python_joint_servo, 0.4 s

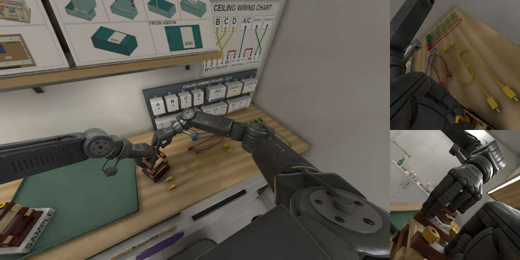R joints 61 34 -71 74 141 -65 -88, 507 -33 116, -12 59 -80, -17 78 60, 0, tips 17 37 67, 14 41 105, 5 37 62, -9 33 56, -18 32 50. L joints 101 34 -114 109 107 -34 -21, 445 13 123, 0 0 -100, -10 99 0, 7, tips 17 -28 104, 17 -50 105, 5 -46 105, -9 -36 47, -18 -35 42. Torso joints 716. Base. Head -25 44. Camera 124 -34 570, 65 -30 -69, -42 -91 0
right.servo_j([1.068, 0.602, -1.242, 1.295, 2.469, -1.132, -1.538])
right.gripper.move(0.000)
right.move_thumb(0.017, 0.037, 0.067)
right.move_index(0.014, 0.041, 0.105)
right.move_middle(0.005, 0.037, 0.062)
right.move_ring(-0.009, 0.033, 0.056)
right.move_little(-0.018, 0.032, 0.050)
left.servo_j([1.770, 0.600, -1.998, 1.900, 1.862, -0.602, -0.360])
left.gripper.move(0.007)
left.move_thumb(0.017, -0.028, 0.104)
left.move_index(0.017, -0.050, 0.105)
left.move_middle(0.005, -0.046, 0.105)
left.move_ring(-0.009, -0.036, 0.047)
left.move_little(-0.018, -0.035, 0.042)
torso.move(0.716)
base.move(0.000, 0.000, 0.000)
head.move(-0.435, 0.767)

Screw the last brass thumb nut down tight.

right.servo_j([1.054, 0.587, -1.253, 1.268, 2.455, -1.132, -1.558])
right.move_index(0.019, 0.018, 0.092)
right.move_middle(0.005, 0.036, 0.063)
right.move_ring(-0.008, 0.033, 0.056)
left.servo_j([1.758, 0.598, -1.988, 1.884, 1.893, -0.617, -0.415])
left.gripper.move(0.000)
left.move_thumb(0.015, -0.061, 0.086)
left.move_index(0.017, -0.031, 0.097)
left.move_middle(0.004, -0.031, 0.095)
left.move_ring(-0.009, -0.035, 0.047)
